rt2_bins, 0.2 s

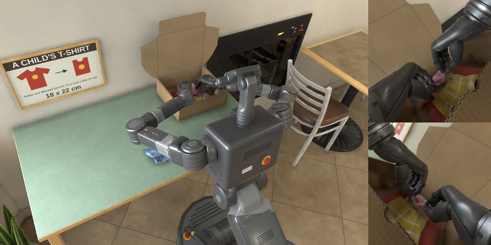R 573 -144 81, 44 25 -86, 80 34 50, 0, tips 17 42 122, 22 57 126, 4 56 125, -12 51 121, -27 53 109. L 575 -71 82, 41 -26 -87, -78 40 -48, 0, tips 16 -42 122, 21 -56 125, 4 -56 124, -12 -52 121, -28 -54 109. Base. Camera -521 647 1157, 59 -38 -71, -50 -86 4

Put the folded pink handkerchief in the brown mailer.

0 124 128 125 128 128 128 255 128 128 128 128 128 128 128 128 128 128 128 128 128 128 128 124 128 125 127 126 128 255 128 128 128 128 128 128 128 128 128 128 128 128 128 128 128 128 128 128
